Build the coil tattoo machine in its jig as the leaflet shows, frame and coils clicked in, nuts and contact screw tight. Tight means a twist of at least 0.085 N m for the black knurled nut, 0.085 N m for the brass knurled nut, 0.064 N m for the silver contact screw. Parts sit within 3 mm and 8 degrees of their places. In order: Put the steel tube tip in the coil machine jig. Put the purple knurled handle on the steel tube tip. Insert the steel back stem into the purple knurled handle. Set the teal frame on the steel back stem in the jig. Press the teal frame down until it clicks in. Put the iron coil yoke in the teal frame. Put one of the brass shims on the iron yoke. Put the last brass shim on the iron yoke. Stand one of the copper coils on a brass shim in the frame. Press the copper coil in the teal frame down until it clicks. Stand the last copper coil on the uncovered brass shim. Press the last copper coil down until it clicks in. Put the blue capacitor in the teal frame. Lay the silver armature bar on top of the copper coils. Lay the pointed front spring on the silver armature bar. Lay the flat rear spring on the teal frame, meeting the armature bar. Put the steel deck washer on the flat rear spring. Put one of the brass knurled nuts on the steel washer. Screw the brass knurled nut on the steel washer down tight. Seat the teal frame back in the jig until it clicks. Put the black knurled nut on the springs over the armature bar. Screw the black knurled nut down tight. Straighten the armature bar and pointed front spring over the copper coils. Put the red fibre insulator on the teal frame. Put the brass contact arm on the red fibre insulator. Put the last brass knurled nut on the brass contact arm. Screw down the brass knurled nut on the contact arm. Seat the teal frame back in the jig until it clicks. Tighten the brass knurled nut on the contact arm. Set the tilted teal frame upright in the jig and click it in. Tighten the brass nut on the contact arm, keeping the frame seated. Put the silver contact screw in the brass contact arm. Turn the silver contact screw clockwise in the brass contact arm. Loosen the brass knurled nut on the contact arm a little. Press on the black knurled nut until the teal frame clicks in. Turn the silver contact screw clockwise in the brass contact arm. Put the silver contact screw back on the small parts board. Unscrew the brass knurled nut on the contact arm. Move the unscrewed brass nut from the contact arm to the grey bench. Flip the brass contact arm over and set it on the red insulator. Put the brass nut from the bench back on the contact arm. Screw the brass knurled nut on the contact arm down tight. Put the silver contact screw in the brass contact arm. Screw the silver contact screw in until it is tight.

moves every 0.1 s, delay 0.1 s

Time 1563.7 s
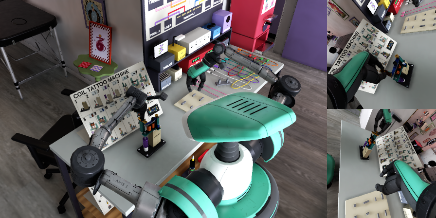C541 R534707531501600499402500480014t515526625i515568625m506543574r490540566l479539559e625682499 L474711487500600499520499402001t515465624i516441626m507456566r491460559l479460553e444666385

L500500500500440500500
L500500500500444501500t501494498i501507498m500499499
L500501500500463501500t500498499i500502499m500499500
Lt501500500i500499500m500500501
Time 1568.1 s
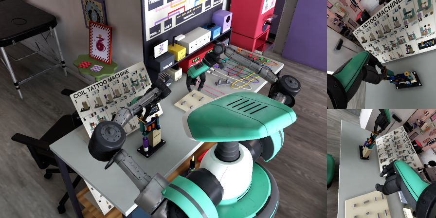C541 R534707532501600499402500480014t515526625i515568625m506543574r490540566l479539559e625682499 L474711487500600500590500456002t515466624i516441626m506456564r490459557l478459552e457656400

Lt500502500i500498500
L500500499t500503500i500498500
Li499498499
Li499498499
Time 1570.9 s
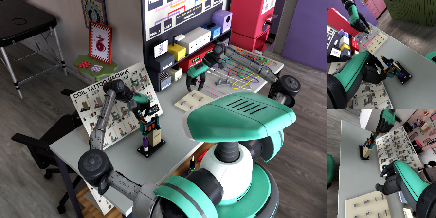C541 R534707531501600499402500480014t515526625i515568625m506543574r490540566l479539559e625682499 L474711487501600499420500440005t515467625i515439625m507456574r491460566l479461560e446682395

L500500500i500502500
Lt501494498i501503498r499499499l500500499
Lt501489497i501507496m500500497r500500497l500500498
L500500499500496500500i501507497l501500497
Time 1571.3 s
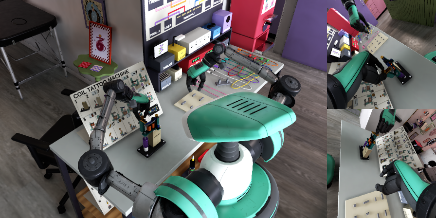C541 R534707531501600499402500480014t515526625i515568625m506543574r490540566l479539559e625682499 L474711487501600500420500440003t515467624i516441625m507456574r490460566l479461559e446682395

L500499500500477501500t501491498m500500497r500500497e492492484
L500499500500456501500m500500497r500500497l501499497
L500499499500446500500m500500497r500500497
L501499499501445499500m500500497r500500497l500500498e495472479
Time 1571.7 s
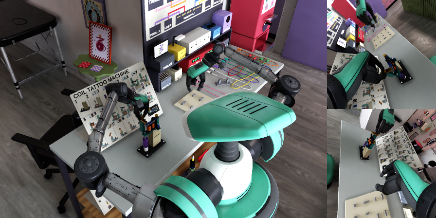C541 R534707532501600499402500480014t515526625i515568625m506543574r490540566l479539559e625682499 L473711487499600499442499419002t515465624i516441625m507456570r490460562l479461556e443679389

L501499500500445500500t501493498m500500497r500500497l500500498
L501500500500445500500
L501500500500443500500t502493498i501507498m500500497r500499498l500499498
L501500500500442500500e522474527
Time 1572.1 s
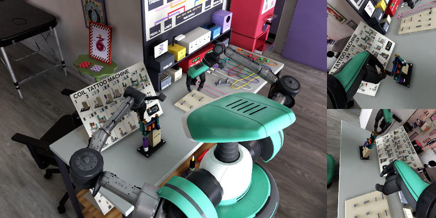C541 R534707531501600499402500480014t515526625i515568625m506543574r490540566l479539559e625683499 L474711487501600499523499403002t514465624i516441625m507456567r491460559l479460553e444666386

L501500500499441501500t503493498m500500497r499499498l500499498
L500500500499441501500e533482540
L501500500499456501500
L501500500499478501500m500499499r500498499l500499499
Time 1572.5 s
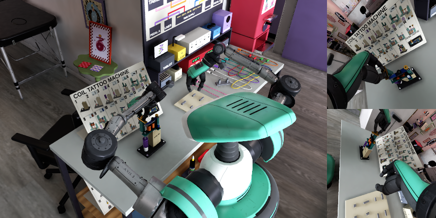C541 R534707531501600499402500480014t515526625i515568625m506543574r490540566l479539559e625682499 L474711487501600500581499441002t514465624i516441625m507456564r490459557l479459551e453659396

hold
hold
hold
hold
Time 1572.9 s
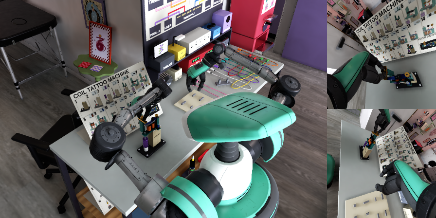C541 R534707531501600499402500480014t515526625i515568625m506543574r490540566l479539559e625682499 L473711487500600500591500458002t515465624i516441625m507455563r490458556l478458551e456658401

hold
hold
L501501500
hold
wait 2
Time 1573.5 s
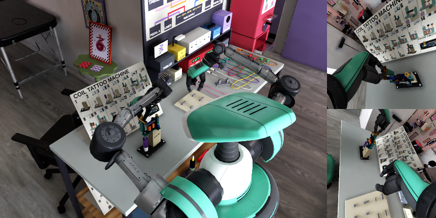C541 R534707531501600499402500480014t515526625i515568625m506543574r490540566l479539559e625682499 L474711487500600499590500457002t515465624i516440625m507455563r490458556l478458551e456658401

L501500500
L500499500
hold
L500499500
L501498500
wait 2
L500500500
hold
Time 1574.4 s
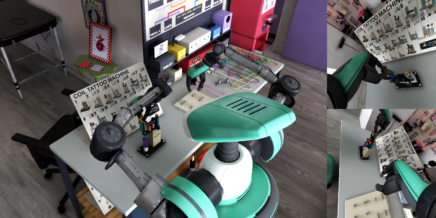C541 R534707531501600499402500480014t515526625i515568625m506543574r490540566l479539559e625682499 L474711487500600499590500457002t515465624i516440625m507455563r490458556l478458551e456658401

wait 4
L501499500t502494498i501506498
Lt502497499i500503499m499501501r500500501l500500501
L501498500m499501503r500500502l501501502
Lm500501504r500501503l501501503
L500498500r500501503
L500498500
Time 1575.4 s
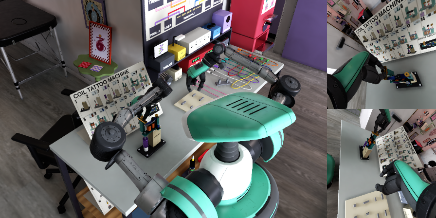C541 R534707531501600499402500480014t515526625i515568625m506543574r490540566l479539559e625682499 L474711487500600499590500457002t515465624i516439625m507456566r490458558l479459553e456658401

hold
L500498500
L500500500
hold
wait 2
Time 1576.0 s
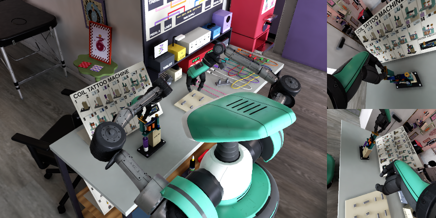C541 R534707531501600499402500480014t515526625i515568625m506543574r490540566l479539559e625682499 L474711487500600499590500457004t515466624i515439625m507456567r490459560l479459554e456658401

hold
hold
Lt500498499i500503499
Lt500499500i500501500
Lt500501500i500499500
Lt500502500i500498500
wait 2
L500499500500507500500t500502500m500500502r500500502l500500502
L500499500500524500500m500501504r500502503l500501504
L500500499500540500500r500502503
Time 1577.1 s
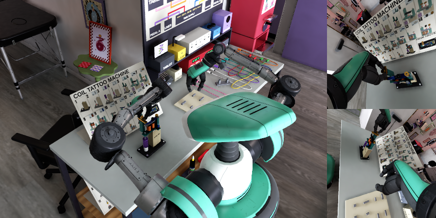C541 R534707531501600499402500480014t515526625i515568625m506543574r490540566l479539559e625682499 L474710487500600499587500451006t515468624i516438625m507456568r490459561l479459555e456658400

L499500498501548500500t500501500i500499500m499501504r500501503l500501503e473512466
L499500498501550499500m499500502
L499499499500550499500m500500502r500500502
L500500500500550500500m500499502r500500502l500500501
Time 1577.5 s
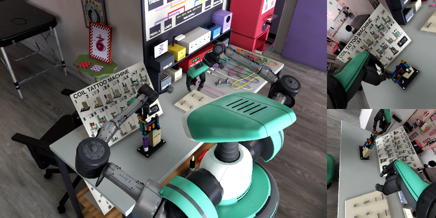C541 R534707531501600499402500480014t515526625i515568625m506543574r490540566l479539559e625682499 L474710487500600499540499408008t515469624i516437625m506457572r490460564l478461558e447663389

L500499501501549500500
L499500500501549499500r500499501e493523496
L499500500500549499500
L499500500500550499500
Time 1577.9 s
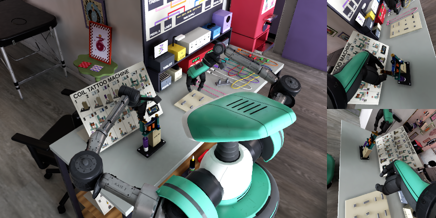C541 R534707531501600499402500480014t515526625i515568625m506543574r490540566l479539559e625682499 L474711487499600499474499404008t515469624i516436625m506456574r490460566l478461559e442672385

L500500500500550499500
L500500500501543499500
L500501500501525499500
hold
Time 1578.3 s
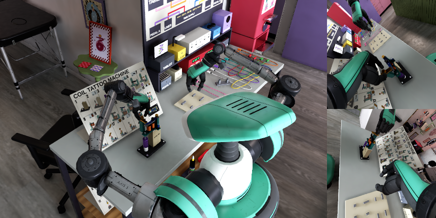C541 R534707532501600499402500480014t515526625i515568625m506543574r490540566l479539559e625682499 L474711487501600500421500439008t515469624i516436625m506456574r490460566l478461559e445681394

hold
hold
Lt500497500i500503500
Li500504500
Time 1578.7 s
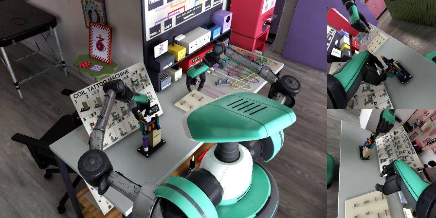C541 R534707531501600499402500480014t515526625i515568625m506543574r490540566l479539559e625682499 L474711487501600500421500439007t515469624i516437625m506456574r490460566l478461559e446682395

L500500500t500497500i500504500
Lt500497500i500504500
Lt500502500i500504500
Lt500499500i500502500
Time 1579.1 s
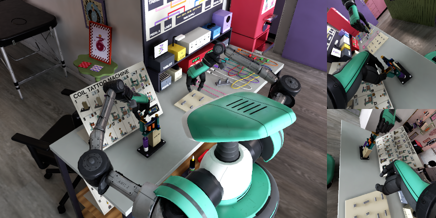C541 R534707531501600499402500480014t515526625i515568625m506543574r490540566l479539559e625682499 L474711487501600500421500439004t515468624i516441626m506456574r490460566l478461559e445682395

Lt501495499i501505498m500500499r500500498l501500499
Lt501491498i502508497m500500497r500500497l501500497
Li501507497
L500499499t500492498i501508498m500500497r500500497l501500497
L500498499500492500500m500500497r500500497
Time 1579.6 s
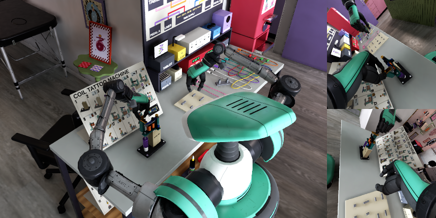C541 R534707531501600499402500480014t515526625i515568625m506543574r490540566l479539559e625682499 L474711487501600500421500439002t515466624i516442625m506456571r490460563l479461557e445682395

L500498500499471501500t501492498m500500497l500500498e491488481
L500499500499452501500i501508497m500500497r500500497l500500498
L500498499500445500500
L500499499501445500500m500500497r499500497l500499498e497471481
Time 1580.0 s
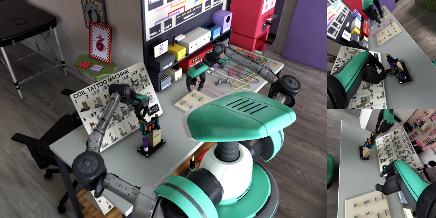C541 R534707531501600499402500480014t515526625i515568625m506543574r490540566l479539559e625682499 L474711487500600498455498411002t515466624i516442625m506456568r491460560l479461554e443678389

L500499500501445500500
L501499500501444500500
L501499500500443500500m500500497r500499499l500499499e518470518
L501499500500441501500
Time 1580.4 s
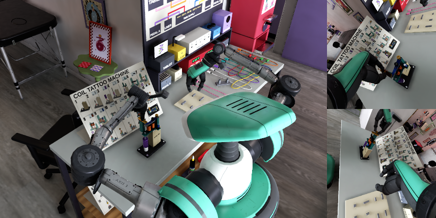C541 R534707531501600499402500480014t515526625i515568625m506543574r490540566l479539559e625682499 L474711487501600500529499404002t515465624i516441625m506456565r490460558l478460552e443666385

L500499500499440501500
L501499500499444501500m500499499r500499499l500499499e532485538
L501499500499463501500
hold
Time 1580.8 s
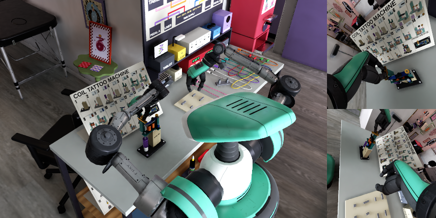C541 R534707531501600499402500480014t515526625i515568625m506543574r490540566l479539559e625683499 L473710487501600500588499452002t515465624i516441625m507455563r490459557l478458551e454658397

Lr500498499
Lt502494498i501507498
Lt502496499i501504499m500501502r500499501l501501501
Lt502497499m500501503r500501502l501501502
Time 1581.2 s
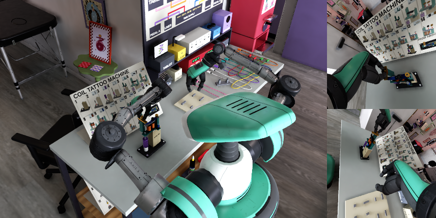C541 R534707531501600499402500480014t515526625i515568625m506543574r490540566l479539559e625682499 L473710487500600500590500457003t515466624i516441625m507455563r490457556l478458551e457657400

Lm500501504r500501503l501501503
Lr500501503
hold
hold
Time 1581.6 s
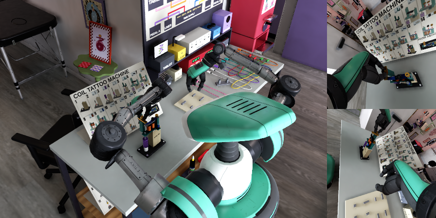C541 R534707531501600499402500480014t515526625i515568625m506543574r490540566l479539559e625682499 L473710487500600499590500457003t515466624i516441625m507456567r490458560l479459554e457657400

hold
L501498499
hold
L500498500
L500498500t500496499m500500501l500501501
L500497499
